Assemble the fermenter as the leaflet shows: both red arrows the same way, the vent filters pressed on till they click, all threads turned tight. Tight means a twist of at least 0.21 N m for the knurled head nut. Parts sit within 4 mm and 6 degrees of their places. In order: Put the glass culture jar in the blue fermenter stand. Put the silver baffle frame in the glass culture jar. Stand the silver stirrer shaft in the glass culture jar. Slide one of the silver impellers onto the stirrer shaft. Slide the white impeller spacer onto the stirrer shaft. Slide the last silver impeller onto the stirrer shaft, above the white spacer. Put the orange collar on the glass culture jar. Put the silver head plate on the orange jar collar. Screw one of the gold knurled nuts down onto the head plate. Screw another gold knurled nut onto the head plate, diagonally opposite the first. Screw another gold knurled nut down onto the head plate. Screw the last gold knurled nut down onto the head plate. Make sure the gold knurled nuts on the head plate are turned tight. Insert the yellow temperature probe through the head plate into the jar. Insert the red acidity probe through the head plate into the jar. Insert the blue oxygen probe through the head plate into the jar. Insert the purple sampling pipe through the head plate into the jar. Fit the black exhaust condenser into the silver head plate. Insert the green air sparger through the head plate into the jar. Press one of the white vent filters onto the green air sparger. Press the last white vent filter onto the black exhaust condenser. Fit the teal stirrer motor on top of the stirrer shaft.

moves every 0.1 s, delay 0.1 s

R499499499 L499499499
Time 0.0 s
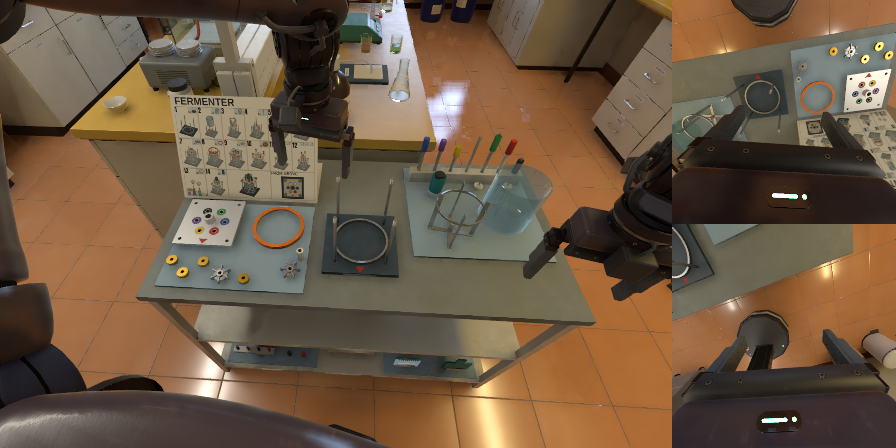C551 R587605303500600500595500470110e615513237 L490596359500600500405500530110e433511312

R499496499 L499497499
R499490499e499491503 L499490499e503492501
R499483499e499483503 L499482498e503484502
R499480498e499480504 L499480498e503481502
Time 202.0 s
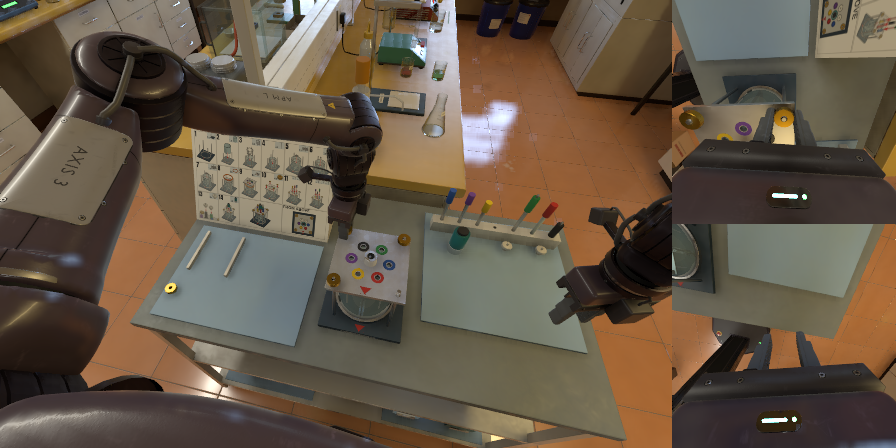C551 R594624298500600500600500506034e624534234 L506643359499600500545500589027e447542325

L498500499500558500500
L498500499500558500500e506496499
L498500499500558500500e503501500
L498500499500558500500e502504501
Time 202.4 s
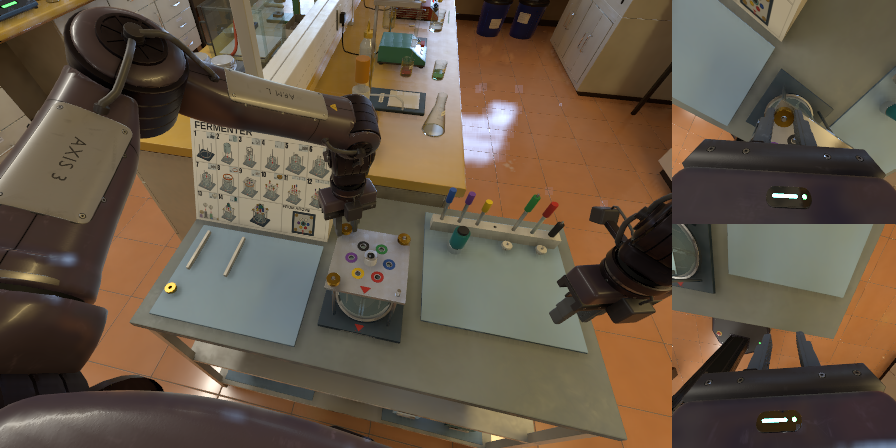C551 R594624298500600500600500506034e624534234 L506643359500600500598500521027e449537324

L498500499500558500500e502503501
L498500499500558500500
L498500499500558500500e504501500
L498500499500558500500e501505501
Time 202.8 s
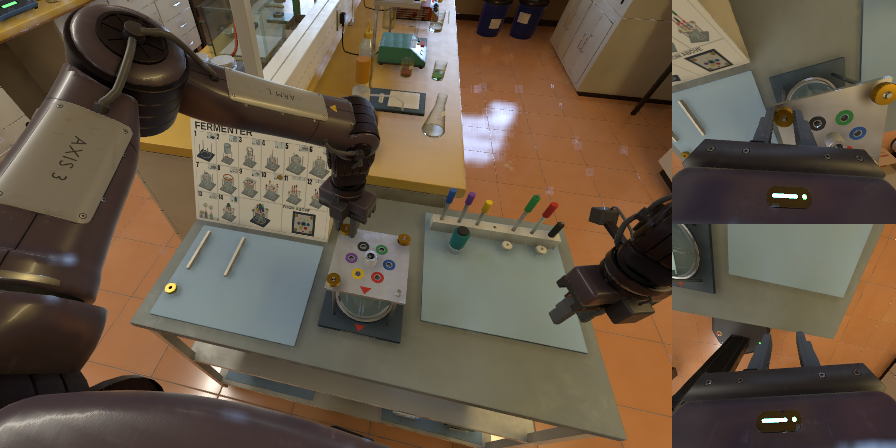C551 R594624298500600500600500506034e624534234 L506643359500600500577500437027e449537324

L498500499500558500500e503501500
L498500499500558500500e504501500
L498500499500558500500e503502500
L498500499500558500500e504501500
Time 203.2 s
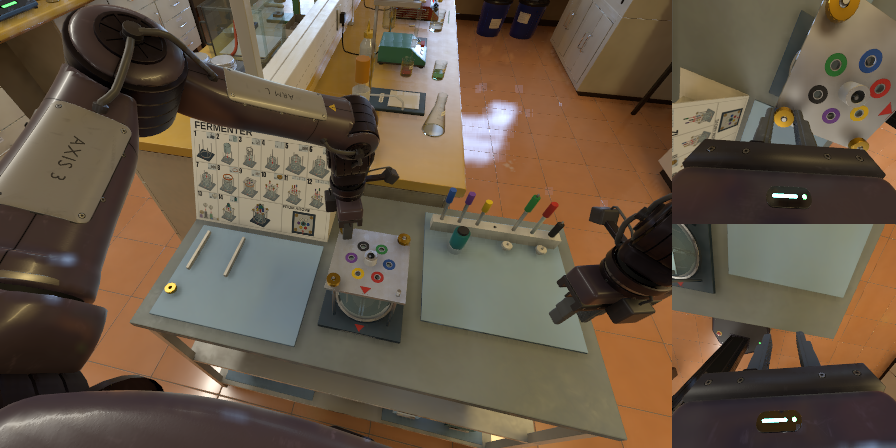C551 R594624298500600500600500506034e624534234 L506643359500600500499500400027e449537324

L498500499500558500500e505500500
L498500499500558500500
L498500499500558500500
L498500499500549500500
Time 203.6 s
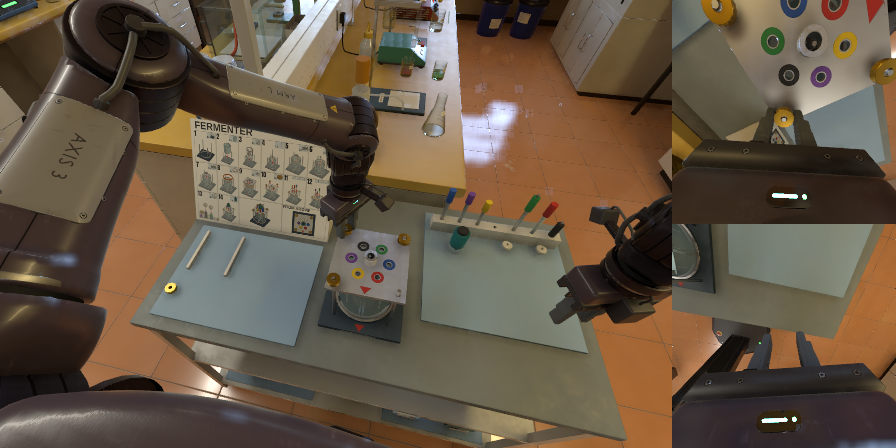C551 R594624298500600500600500506034e624534234 L506643359500600500422500438027e450535324

L498500499500526500500
hold
L498500499500501500500
hold
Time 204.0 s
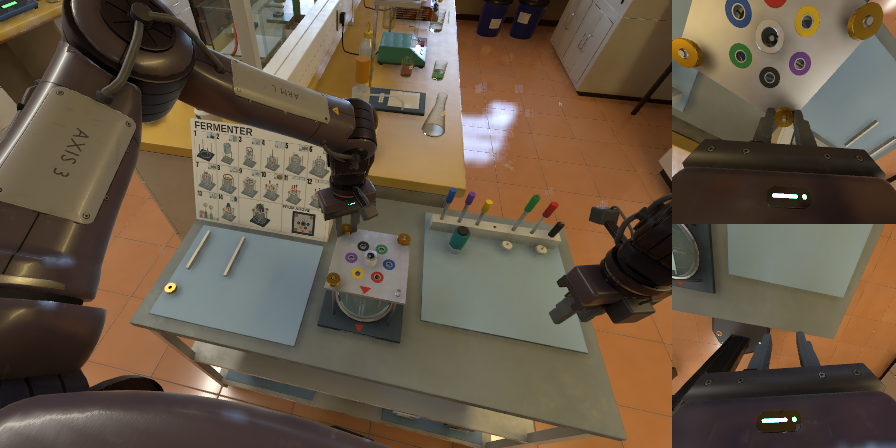C551 R594624298500600500600500506034e624534234 L506643359500600500405500468027e452532323

hold
L498500499500500500510
L498500499500500500509
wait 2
L499499500500490500500
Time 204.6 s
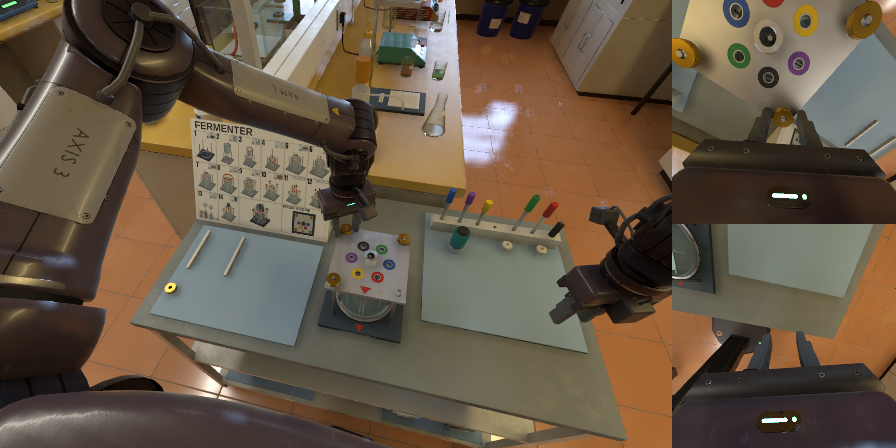C551 R594624298500600500600500506034e624534234 L506644358500600499405500468037e453532323

L500499499500468500500
L500499499500450500500
L499499500500443500500
L498499499500442500500
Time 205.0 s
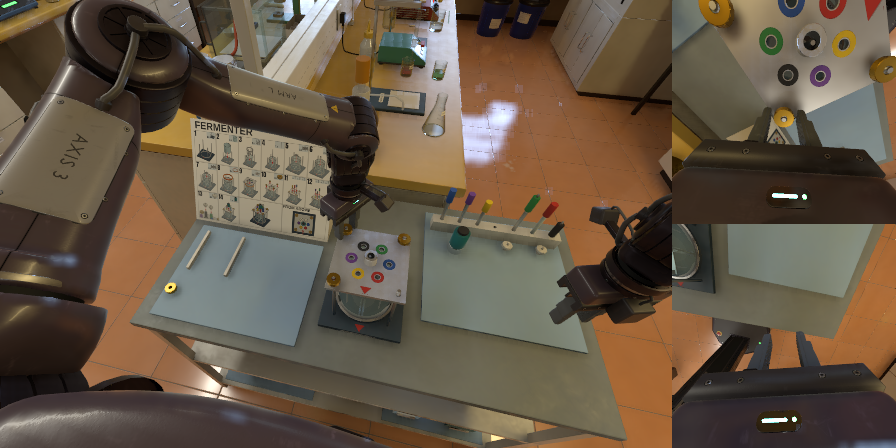C551 R594624298500600500600500506034e624534234 L506643359500600499436500423036e450535324

L498500499501442500500
L499500499501442500500
L499499499500442500500
L499499499500442500500
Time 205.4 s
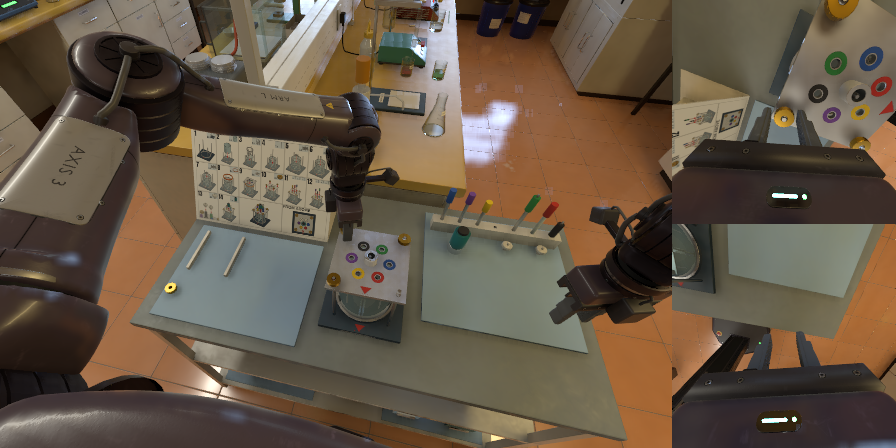C551 R594624298500600500600500506034e625534234 L506644359500600500509500400036e447542325

L499500499500442500500
L499500499500442500500e500509501
L498499499501442500500e503503500
L499499499501442500500e504500500
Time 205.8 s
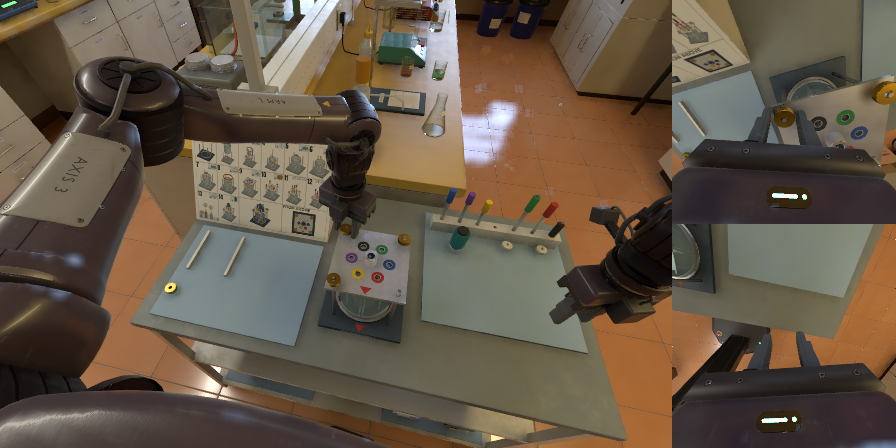C551 R594624298500600500600500506034e624534234 L506644359500600500589500454036e445548326

L499499499500442499500e502501500
L499499499500442499500e503502500
L499500499500442500500e506499500
L499499499500442500500e506501500
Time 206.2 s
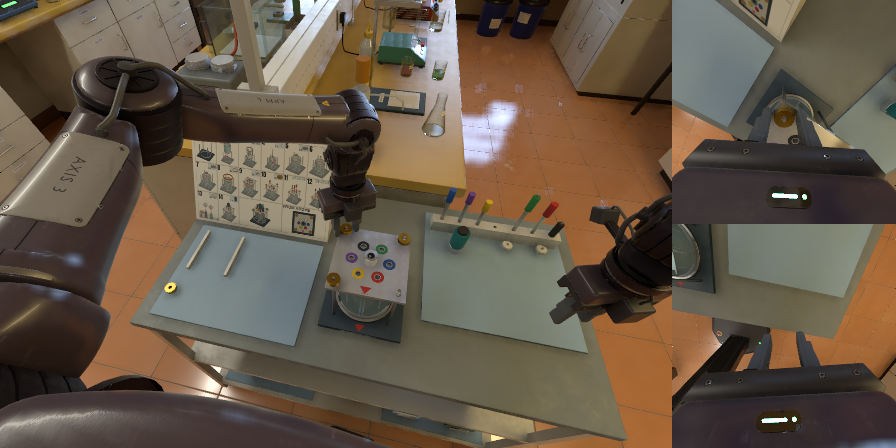C551 R594624298500600500600500506034e624534234 L506643359500600500591500541036e445548326

L499499499500442500500e505500500
L498500499500442500500
L499499499500442500500e504502500
L498499498500442500500e505497500
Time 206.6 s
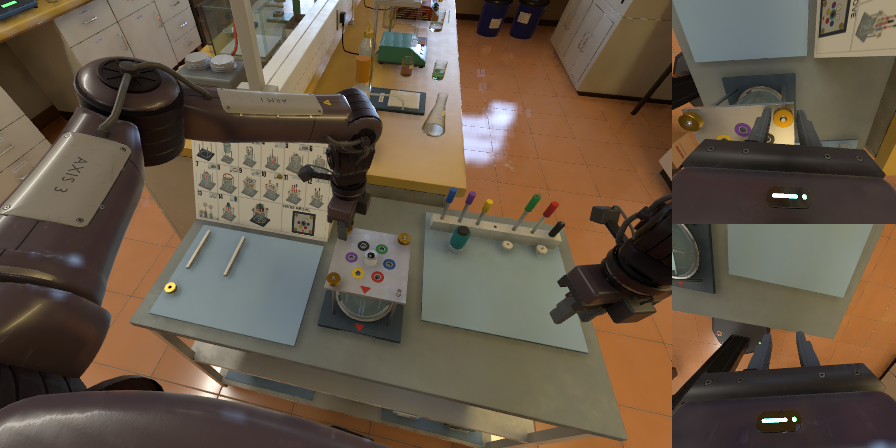C551 R594623298500600500600500506034e624534234 L506643359499600500525500597036e445548326

L499499499500442500500e502500501
L499500499500451500464e502503501
L499500499500474500500
hold
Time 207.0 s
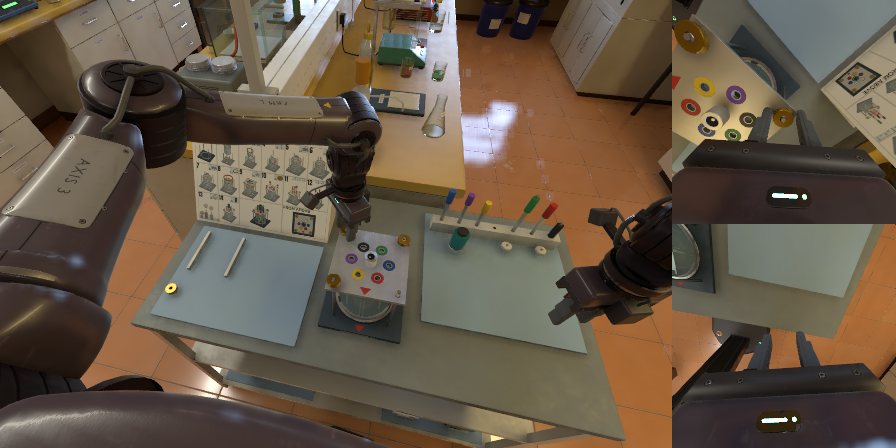C551 R594624298500600500600500506034e624534234 L506644359499600500455500589036e445549326

hold
hold
hold
L498499499500509500500
L498499499500532500500e506491499
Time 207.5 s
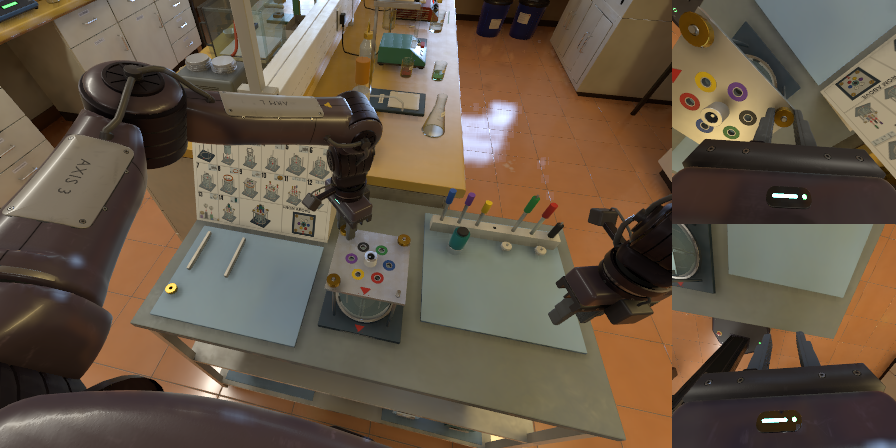C551 R594624298500600500600500506034e624534234 L506644359499600500449500586026e445549326

L498499499500551500500
L498499499500557500500
L498499499500558500500
L498499499500558500500e510485498
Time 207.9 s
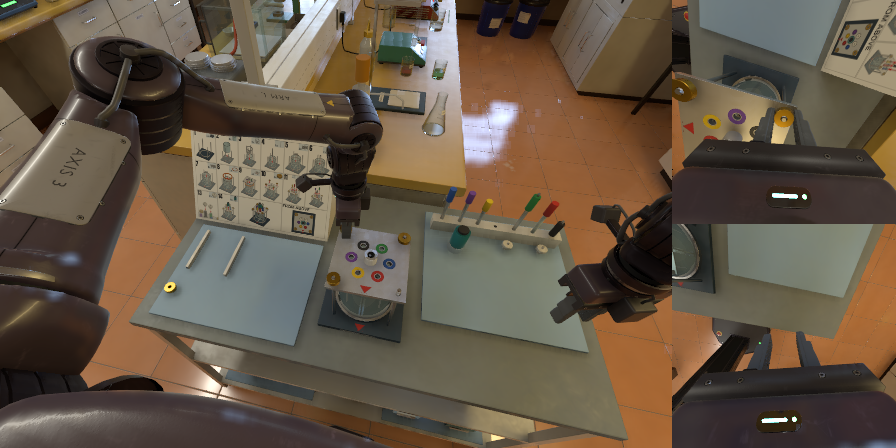C551 R594623298500600500600500506034e624534234 L506643359499600500513500599026e447543325

L498499499500558500500
L498499499500558500500e507493499
L498499499500558500500e504500500
L498499499500558500500e504500500
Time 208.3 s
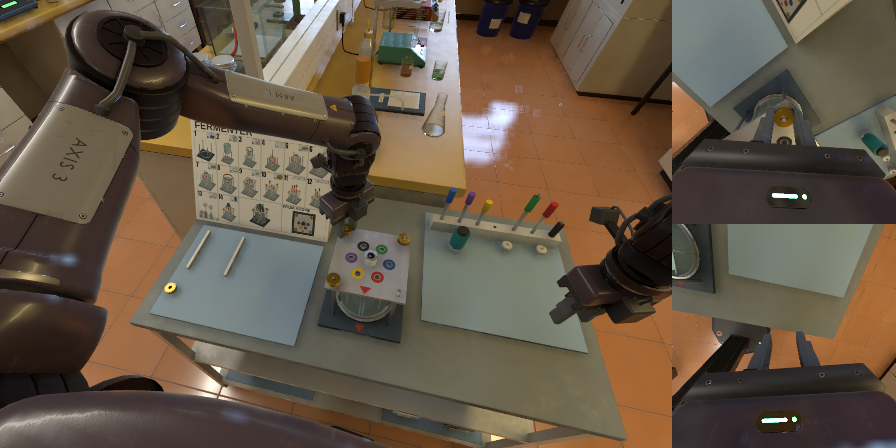C551 R594624298500600500600500506034e624534234 L506643359500600500579500561026e449538324

L498499499500558500500e504501500
L498499499500558500500e503501500
L498499499500558500500e504501500
L498499499500558500500e504500500
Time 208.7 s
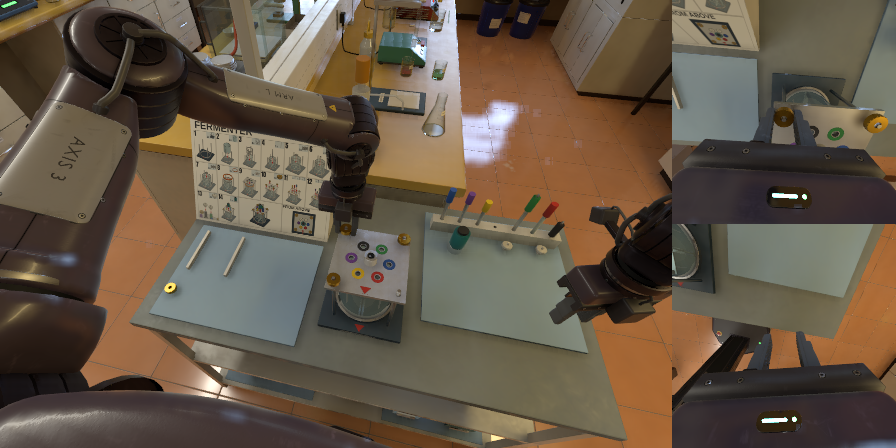C551 R594624298500600500600500506034e624534234 L506643358500600501594500466026e449537324

L498499499500559500500e503501500
L498499499500558500500e503504501
L498499499500558500500
L498499499500558500500e505500500
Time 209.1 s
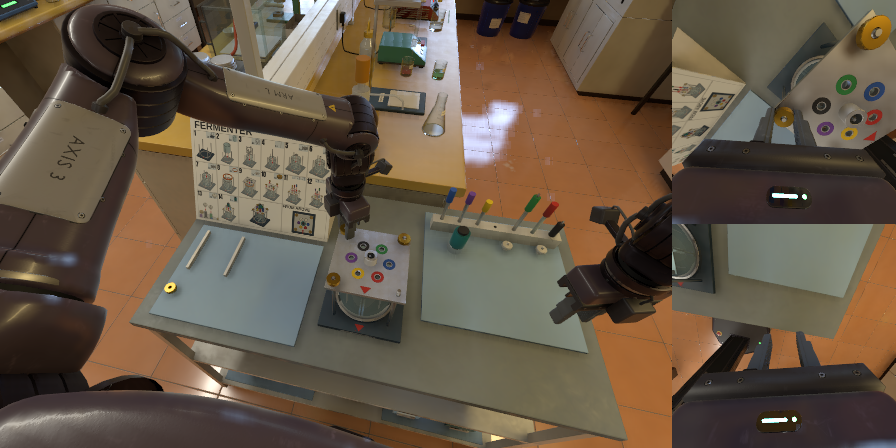C551 R594624298500600500600500506034e624534234 L506643358500600500532500405026e449537324

L498499499500559500500e503505501
L498499499500559500500
L499500499500560500500
L500500498500560500500
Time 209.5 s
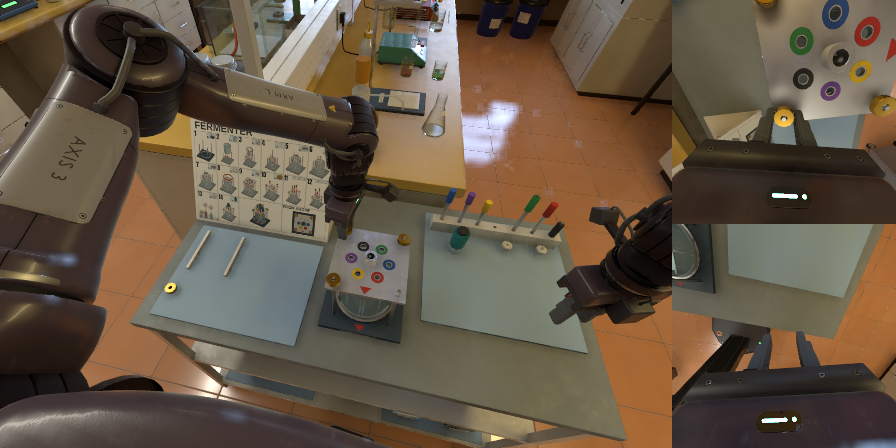C551 R594624298500600500600500506034e624534234 L506644359500600500458500409027e450536324

L499499498500550500500
L499499499500527500500
L498499499500508500500
hold
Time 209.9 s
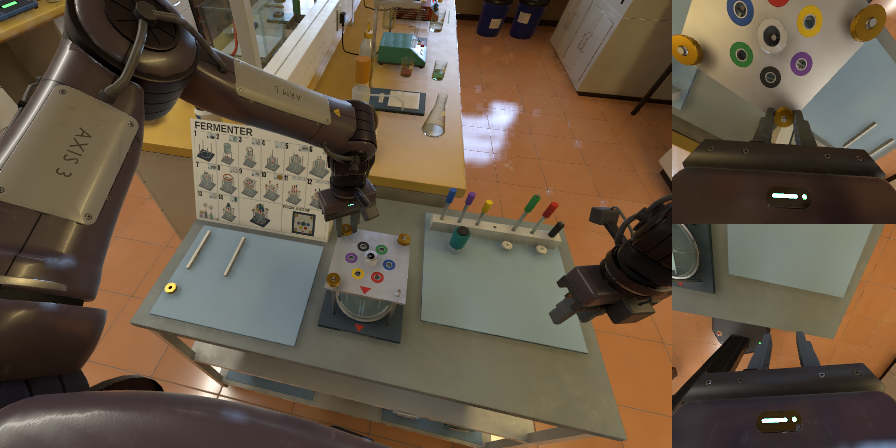C551 R594624298500600500600500506034e624534234 L506644359500600500406500466027e453531322

hold
L498499499500500500512
hold
hold
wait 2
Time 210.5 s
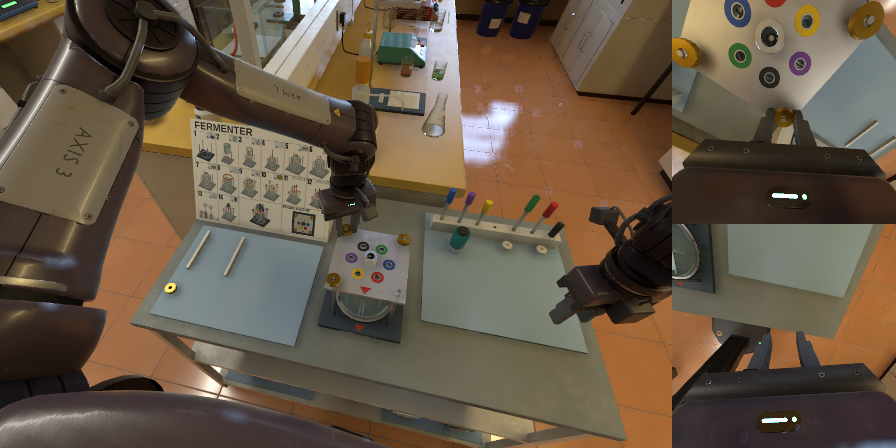C551 R594624298500600500600500506034e624534234 L506644359500600500405500468026e453531322

hold
hold
hold
L499490499
L498480499
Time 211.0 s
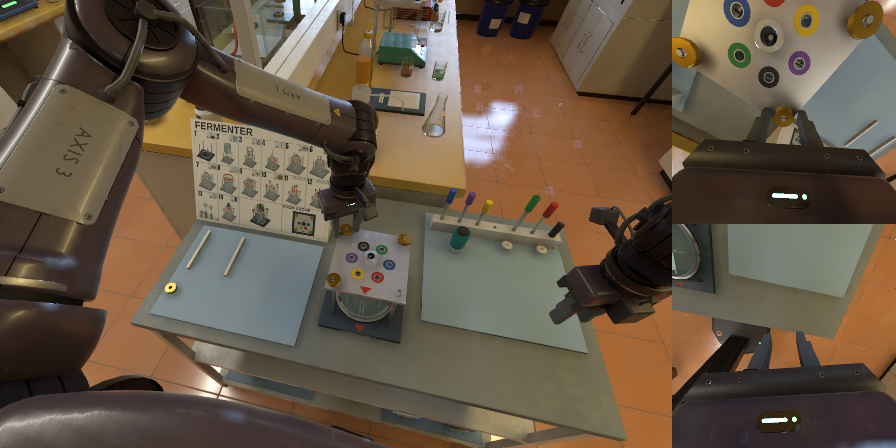C551 R594624298500600500600500506034e624534234 L506644359500600500405500468038e454531322

L493476498500496500500
L486479497500490500500
L472493496500480500500
L460508494500472500500e463511502
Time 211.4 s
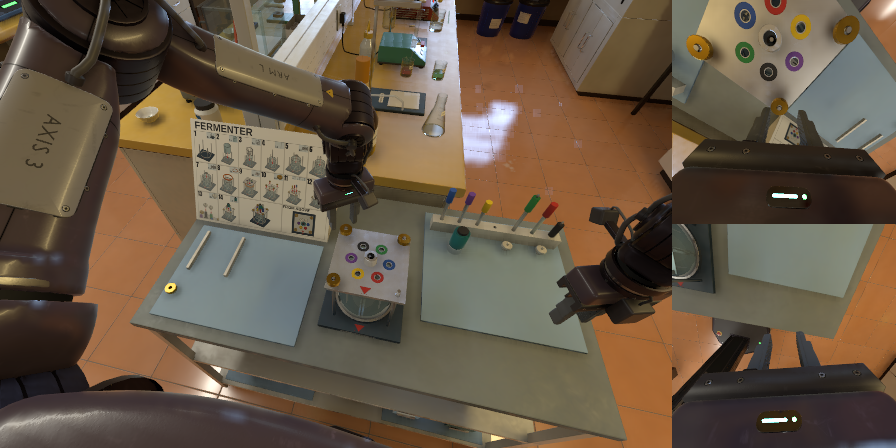C551 R594624298500600500600500506034e624534234 L503635358500600500408500461038e449526321

L454515493500468500500e455524503
L452515493500467500503e451529500
L452515493500467500500e452529495
L453515493500466500500e458525491
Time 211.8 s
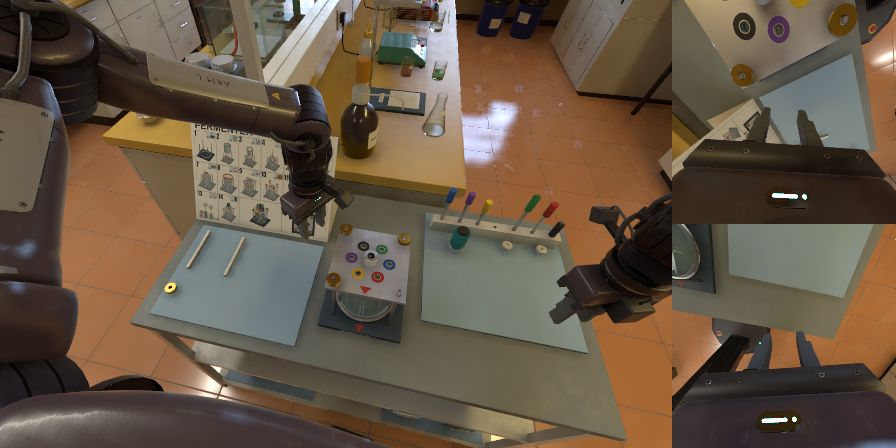C551 R594624298500600500600500506034e625534234 L485640356500600500436500424038e429534321

L454515493500466500500e463520488
L454515493500467500500
L454515493500467500500
L454515493500467500500
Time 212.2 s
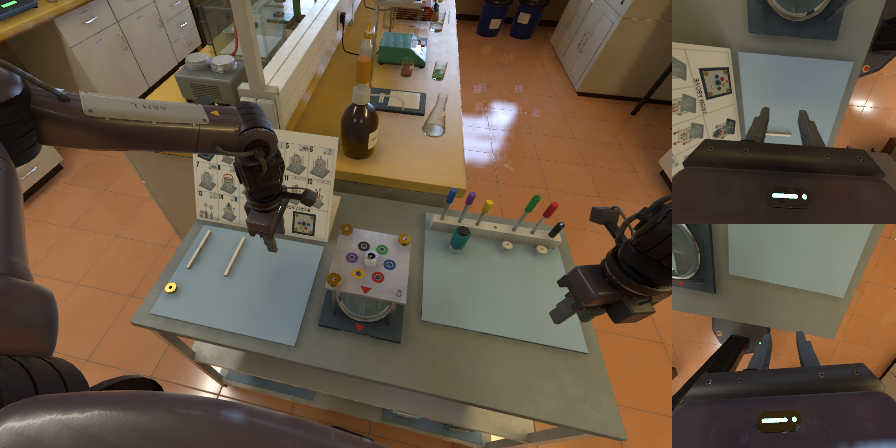C551 R594624298500600500600500506034e625534234 L464647354500600500483500401041e410543315

L454515493500467500500e471516480
L454515492500467500503e474516479
L453515493500467501500e476512479
L454515493500467501500
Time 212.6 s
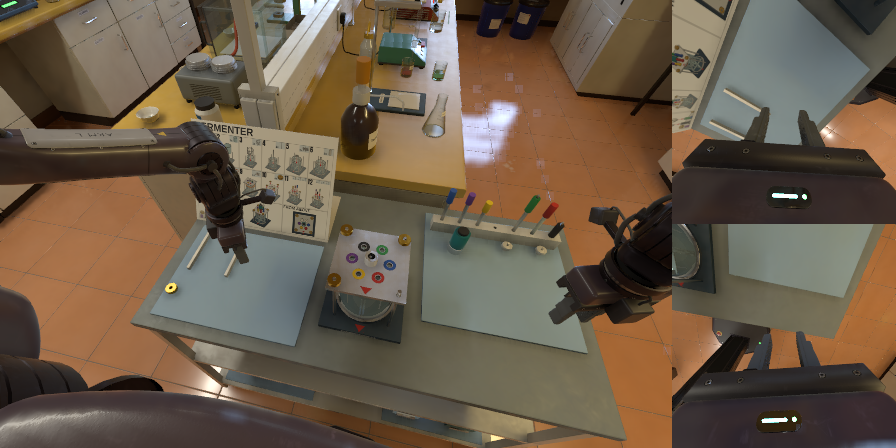C551 R595624298500600500600500506034e625534234 L444654351501600500534500406041e396549306

L455514493500467500500
L455515493500467500500
L454515493501467500500
L454514493501467500500
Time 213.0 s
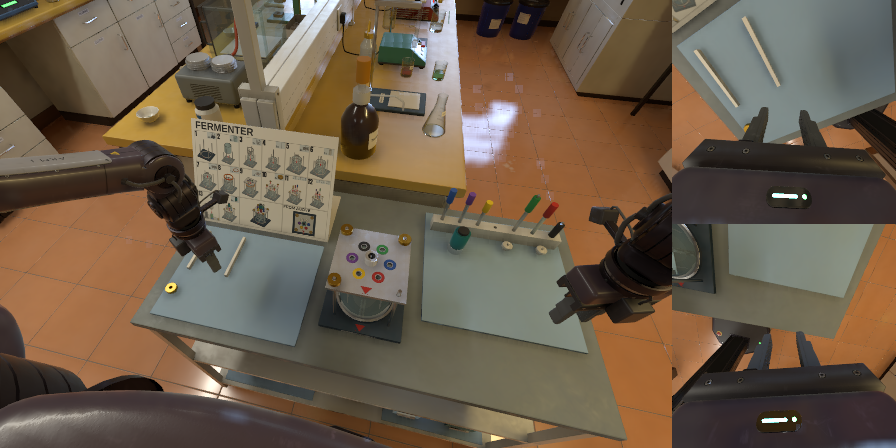C551 R595624298500600500600500506034e625534234 L426660349500600500572500430044e387553296

L455514493500467500500
L456514493500468501500
L462515494500472501500
L469515495500477500500
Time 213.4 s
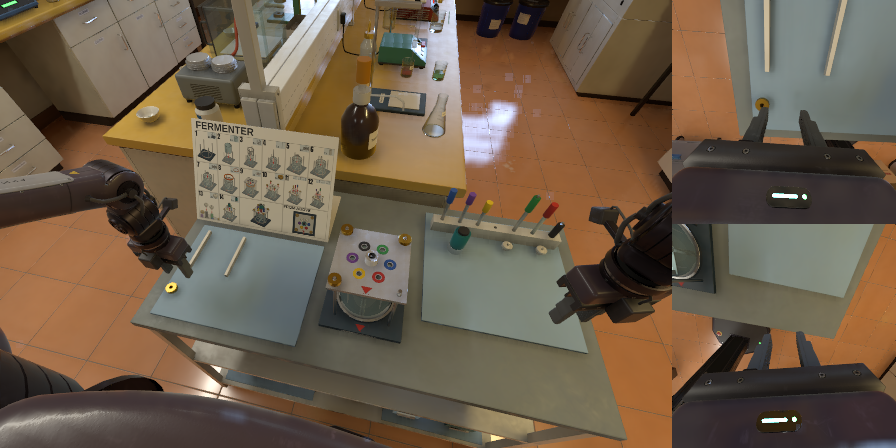C551 R595624299500600500600500506034e625534234 L403668346500600500598500481044e382555289

L482515496500486500500
L493515497501494500500
L499509499
hold
